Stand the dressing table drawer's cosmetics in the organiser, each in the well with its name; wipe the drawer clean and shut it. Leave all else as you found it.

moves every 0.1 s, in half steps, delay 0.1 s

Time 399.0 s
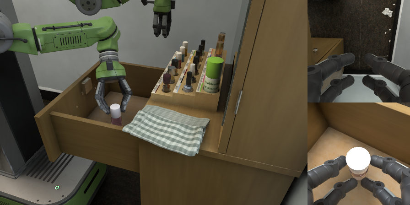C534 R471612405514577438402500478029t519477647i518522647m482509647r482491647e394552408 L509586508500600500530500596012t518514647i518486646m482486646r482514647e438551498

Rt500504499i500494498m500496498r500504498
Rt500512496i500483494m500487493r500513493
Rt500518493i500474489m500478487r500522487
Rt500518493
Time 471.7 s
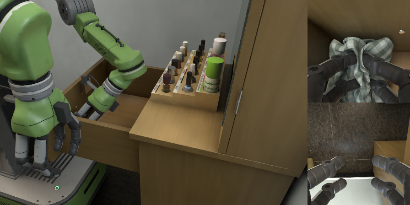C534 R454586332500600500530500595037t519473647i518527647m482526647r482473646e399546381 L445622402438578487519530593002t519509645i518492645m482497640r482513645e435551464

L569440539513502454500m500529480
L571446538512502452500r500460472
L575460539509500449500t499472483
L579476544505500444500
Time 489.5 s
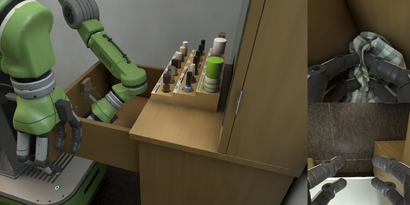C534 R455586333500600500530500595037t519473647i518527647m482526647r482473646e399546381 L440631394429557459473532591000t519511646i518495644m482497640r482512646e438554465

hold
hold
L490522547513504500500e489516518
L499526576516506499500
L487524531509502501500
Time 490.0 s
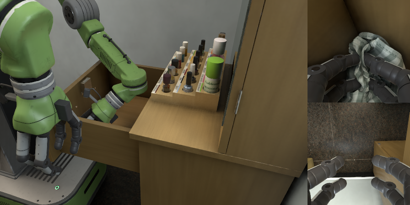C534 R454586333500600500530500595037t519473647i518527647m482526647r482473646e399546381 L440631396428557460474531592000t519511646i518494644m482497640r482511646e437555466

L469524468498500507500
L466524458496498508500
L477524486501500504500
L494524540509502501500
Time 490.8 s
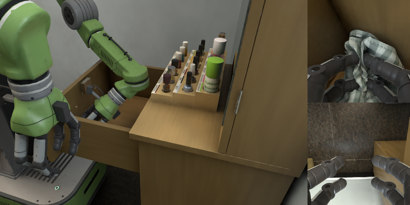C534 R454586333500600500530500595037t519473647i518527647m482526647r482473646e399546381 L441631398428559462475529592000t519511646i518494644m482496639r482511645e437555466

L477522488
L494522542507502502500
L503524570510504499500
L489522531505502503500
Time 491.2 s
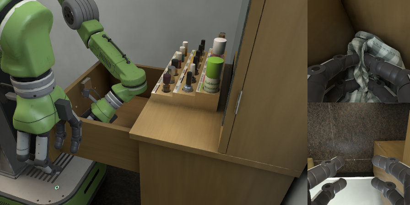C534 R454586333500600500530500595037t519473647i518527647m482526647r482473646e399546381 L440631396428558461474529592000t519511646i518494644m482496639r482510645e437555466

L469522470498498507500
L466522458496498508500
L476522484501500504500
L489522524511500501500
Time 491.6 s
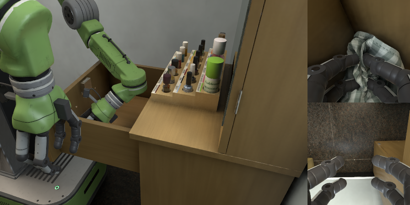C534 R454586333500600500530500595037t519473647i518527647m482526647r482473646e399546381 L439631395428557460474530592000t519511646i518494644m482496639r482511645e438555464

L498518553522498497500
L509512581534498494500
L518502597541496491500e470510543
L525482591548492487500e470504537
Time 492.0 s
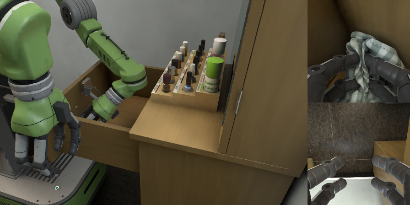C534 R454586332500600500530500595037t519473647i518527647m482526647r482473646e399546381 L441631401431564467473520594000t519511646i518494644m482496639r482510646e435556469

L528460575553488483500r500460470
L530446562555486481500
L531444559554484479500
L537448564552482477500r500458469
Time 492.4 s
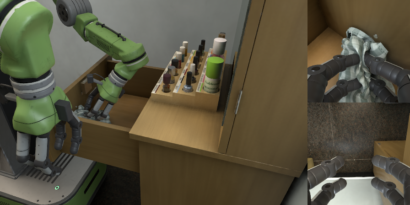C534 R455586333500600500530500595037t519473647i518527647m482526647r482473646e399546381 L448625418441580487466491594000t518511646i518494644m482498640r482512647e429555475

L541456571552482477500
L542464575549480476500i500538472
L539470571543480476500
L529476560534484481500
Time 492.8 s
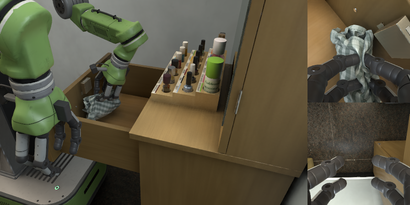C534 R454586333500600500530500595037t519473647i518527647m482526647r482473646e399546381 L458615434458590511448466579000t518511646i518495644m482499640r482513647e426548478

Re500502500 L520482542525488486500e500476500
L509490522514494491500e501482497
Lt500470482i500535475m500527484r500460472
Lt500475486i500530481m500521489r500466478
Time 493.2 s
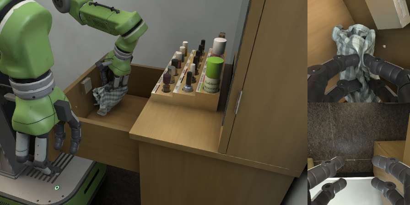C534 R454586333500600500530500595037t519473647i518527647m482526647r482473646e399546381 L462612441465591521440460570000t518511646i518495644m482499640r482513647e426544478

Lt500472484i500533478m500524486r500462475
Lt500469481i500537474m500528482r500459470
Lt500474485i500530481m500521488r500466478
Lt500480490i500522488m500513494r500474485
L501500502
L500498506502496499500t500483492i500518491m500509497r500478488
L503492522510488497500
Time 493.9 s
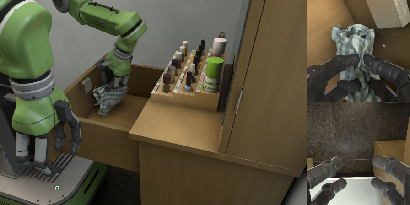C534 R454586333500600500530500595037t519473647i518527647m482526647r482473646e399546381 L462612441465591522440460569001t518511647i518494644m482499640r482514647e426544478

L504486541517478493500
L507480563524466488500
L508486571529458487500
L497514549526458490500t500481491i500521489m500512495r500475486
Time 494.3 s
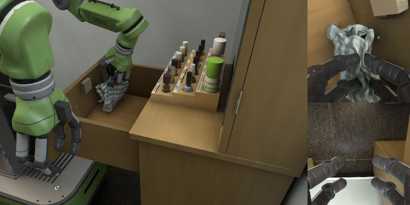C534 R454586333500600500530500595037t519473647i518527647m482526647r482473646e399546381 L463610449465590526429457555001t518511647i518494645m482499641r482514647e425542480

L483546520519464494500t501478489i500525486m500516492r500471483
L472570492511472501500t501483492i500518491m500510496r500478488
L468580472503478503500t501480490i500523488m500514494r500473485
L466582458497484503500t500477488i500527484m500518491r500469482
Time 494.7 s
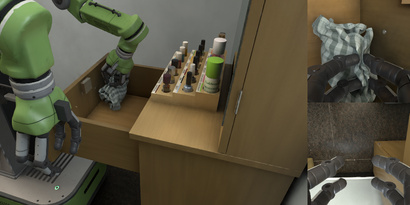C534 R454586333500600500530500595037t519473647i518527647m482526647r482473646e399546381 L460617455462588529416454528001t518511647i518494645m482499641r482514647e425543481

L467576454492488502500t500474485i500531480m500522487r500465477
L470564457492492502500t500471483i500534477m500525484r500461474
L476548472492494502500t501468480i500537473m500528481r500458470
L490528503497498499500t501470481i500536475m500526483r500459472
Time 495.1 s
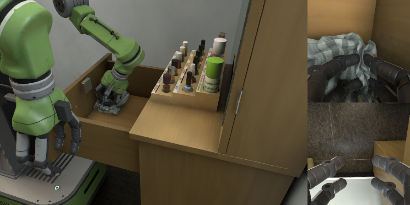C534 R454586333500600500530500595037t519473647i518527647m482526647r482473646e399546381 L454633446456587524415452521000t518511647i518495644m482499640r482514647e427549477

L499518536506498498500t501468480i500536473m500528482r500457470
L503518558512500498500t501466479i500538471m500529480r500456468
L506518567514500498500
L508518571514500498500t500466478
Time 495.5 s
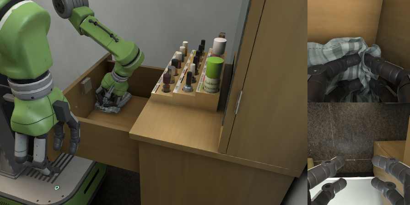C534 R454586332500600500530500595037t519473647i518527647m482526647r482473646e399546381 L455634449458587525414453519000t518512647i518496644m482500640r482514647e427549478

L506518572514502498500i500537471
L504518566515502500500
L501518556515500500500
L496518541
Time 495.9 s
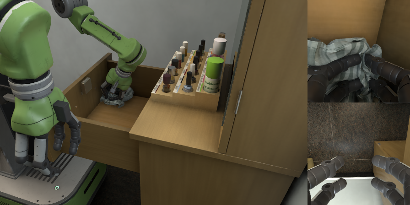C534 R454586333500600500530500595037t519473647i518527647m482526647r482473646e399546381 L458634460461587531413454517000t518512647i518496644m482500640r482514647e425550482

L488518516
L477520474501500504500
L472520452497498505500
L486518496501498504500
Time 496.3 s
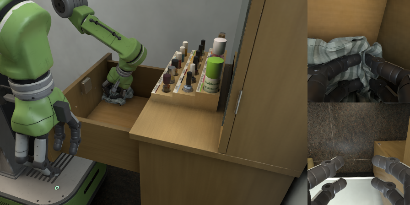C534 R454586333500600500530500595037t519473647i518527647m482526647r482473646e399546381 L458634461461586533412455515000t518512647i518497644m482500640r482514647e425550481

L502518554509500501500
L502518560
L491518526
L478520476499500504500
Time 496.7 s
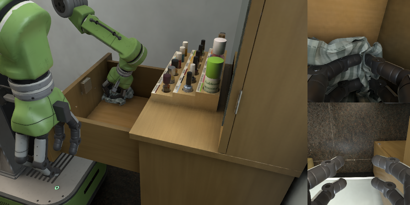C534 R454586332500600500530500595037t519473647i518527647m482526647r482473646e399546381 L459634462461586532412455515000t518512647i518497644m482500640r482514647e425550482

L472520452495498506500
L486518496501500504500
L502518552509502501500
L504518560511502501500
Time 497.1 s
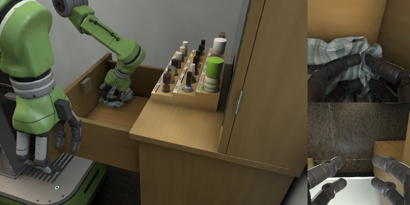C534 R454586333500600500530500595037t519473647i518527647m482526647r482473646e399546381 L457634457461587530412455516000t518512647i518497644m482500640r482514647e426549481

L493518525
L478518476499498504500
L472520452495498506500
L486518496501500504500
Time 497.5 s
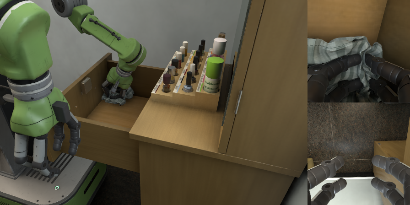C534 R454586333500600500530500595037t519473647i518527647m482526647r482473646e399546381 L457634459461587531412455516000t518512647i518497644m482500640r482514647e425549480

L502516554509500501500
L504518560
L494518527
L483516485500502506500
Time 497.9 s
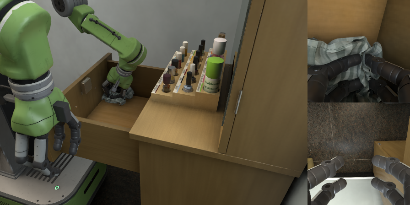C534 R454586332500600500530500595037t519473647i518527647m482526647r482473646e399546381 L459634462462586532412455515000t518512647i518497644m482500640r482514647e425549482

L474514452492504509500
L471502421482512510500
L475488407474524512500
L486468410468538512500m500529479
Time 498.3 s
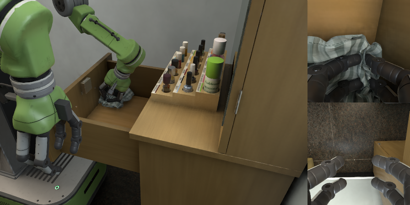C534 R454586333500600500530500595037t519473647i518527647m482526647r482473646e399546381 L456634454460587528414453522000t518512647i518496644m482500640r482514647e426548479

L497450417462548512500
L502440426461552510500
L506440431462552506500
L512440431462552499500
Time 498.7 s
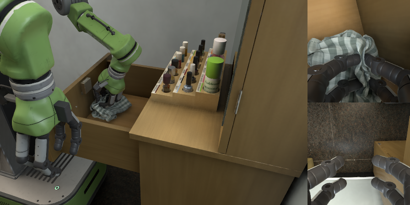C534 R454586332500600500530500595037t519473647i518527647m482526647r482473646e399546381 L455625436461590520430457557000t518512647i518496644m482500640r482514647e427545475

L516442432462552493500
L521444433463554489500t500472484i500531480m500523487r500463476
L521448435464552486500t500478489i500523487m500515493r500471484
L522450436465552484500t500482492i500517491m500509496r500477488
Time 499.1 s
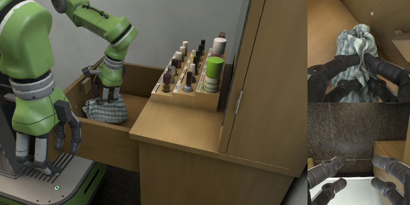C534 R454586333500600500530500595037t519473647i518527647m482526647r482473646e399546381 L458614421470595509458479588000t519512647i518496644m482499640r482514647e426544473

L519454441470550484500
L515464453477540486500
L509476470484526490500
L504488486492512494500
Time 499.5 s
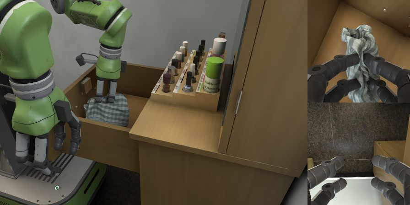C534 R454586333500600500530500595037t519473647i518527647m482526647r482473646e399546381 L463605408481598497489501599001t519511647i518495645m482498641r482514647e426544471

L501496496497504497500
hold
hold
hold
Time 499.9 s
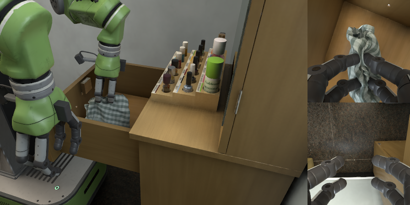C534 R454586333500600500530500595037t519473647i518527647m482526647r482473646e399546381 L463603406484598494495505600001t519511647i518495645m482498641r482513647e426544471

hold
hold
hold
hold
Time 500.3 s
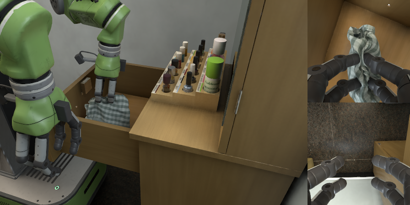C534 R454586333500600500530500595037t519473647i518527647m482526647r482473646e399546381 L463603406484598494495505600001t519511647i518495645m482498641r482513647e426544471

hold
hold
hold
L503504529506512500500
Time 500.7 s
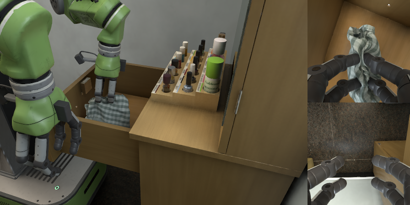C534 R454586333500600500530500595037t519473647i518527647m482526647r482473646e399546381 L463603406484598494495505600001t519511647i518495645m482498641r482513647e426544471

L507508556513524500500e500510508
L511514581520534502500
L513516594523540505500t499479489i500523487m500515493r500473485
L512518605526544509500t499476487i500527484m500519490r500469481
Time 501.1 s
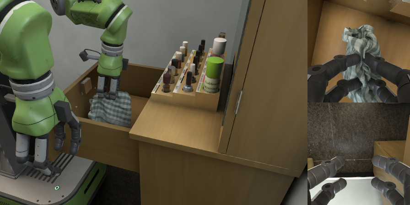C534 R454586333500600500530500595037t519473647i518527647m482526647r482473646e399546381 L465605416483598504509497600001t519511647i518495645m482498641r482513647e426545472

L512520605526544511500t499473485i500530481m500523487r500465478
L513528601529540512500t499470482i500534476m500526483r500461473
L514540598533536511500t499468480i500537473m500529480r500458470
L514554590534528508500t499466478i500538471m500530478r500456467
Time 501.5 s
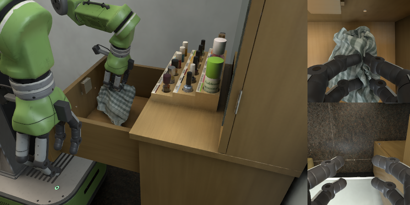C534 R454586333500600500530500595037t519473647i518527647m482526647r482473646e399546381 L468609438481594527539482590000t519511647i518495644m482499641r482514647e426546476

L513566582535522506500
L520578565532518501500m500530479
L525586547526516496500
L526582530517512493500
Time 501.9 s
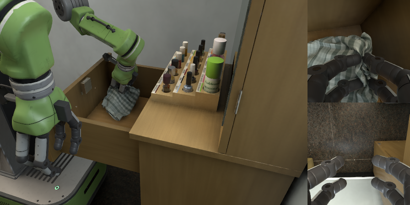C534 R454586333500600500530500595037t519473647i518527647m482526647r482473646e399546381 L471622455483584551554465576000t519511647i518496644m482500640r482514647e428552475

L520566517511512494500
L498538513512514505500
L471518513516516518500m500528481
L450516520521520533500
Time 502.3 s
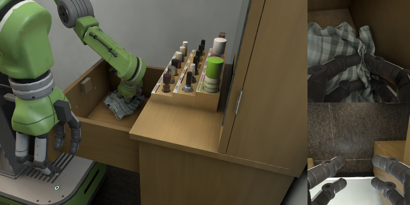C534 R454586333500600500530500595037t519473647i518527647m482526647r482473646e399546381 L476634459488578562560456567000t519511647i518496644m482502639r482516647e432555470

L439514526525520540500m500525482
L435516527526520544500m500523483
L435516527526518544500
L441516525521512541500m500521484
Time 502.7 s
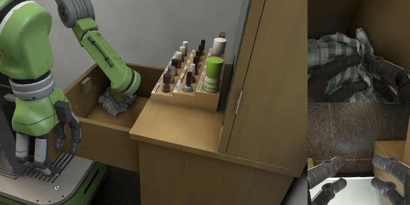C534 R454586333500600500530500595037t519473647i518527647m482526647r482473646e399546381 L467633462482564575578463550000t519511647i518496644m482507637r482519648e434553464

L449516524517508533500m500520485
L462518520511504522500
L472516511504500513500
L467514475490498520500
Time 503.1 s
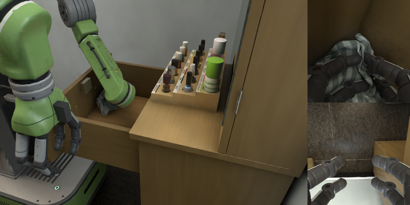C534 R454586332500600500530500595037t519473647i518527647m482526647r482473646e399546381 L460633463477551583588474540000t519511647i518496643m482509636r482521648e438550456

L459512450477498533500r500448466
L474512489480502538500m500518487
L495514550490504535500
L497516564497504524500
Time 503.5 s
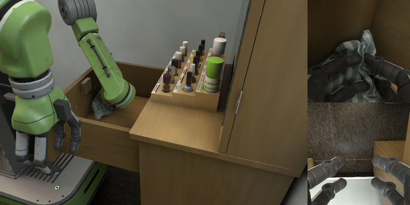C534 R454586333500600500530500595037t519473647i518527647m482526647r482473646e399546381 L457632457471555578591491541000t519511647i518496644m482508636r482520648e439548454

L489518537
L474518485493498511500m500522487r500452468
L467518456488494510500
L479518492494496508500r500451467
